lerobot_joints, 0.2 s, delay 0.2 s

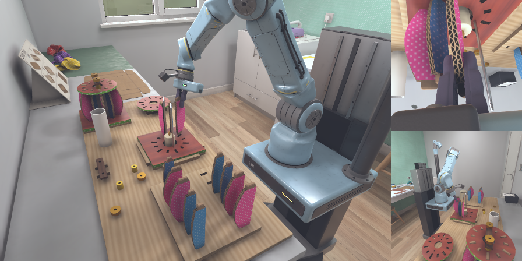R joints -1 30 -66 122 38 75 30, 378 -262 166, 34 20 -92, -50 87 0, 7. Torso joints 447. Base. Camera 677 475 540, -38 -76 -53, -89 45 0
{"j1.pos": -1.1, "j2.pos": 29.7, "j3.pos": -66.4, "j4.pos": 122.3, "j5.pos": 37.7, "j6.pos": 74.9, "j7.pos": 29.9, "grip.pos": 10, "t1.pos": 446.8, "forward.pos": 0.0, "left.pos": 0.0, "turn_left.pos": 0.0}

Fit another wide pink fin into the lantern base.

{"j1.pos": -1.2, "j2.pos": 30.1, "j3.pos": -66.1, "j4.pos": 122.6, "j5.pos": 38.4, "j6.pos": 74.1, "j7.pos": 29.2, "grip.pos": 9, "t1.pos": 446.8, "forward.pos": 0.0, "left.pos": 0.0, "turn_left.pos": 0.0}
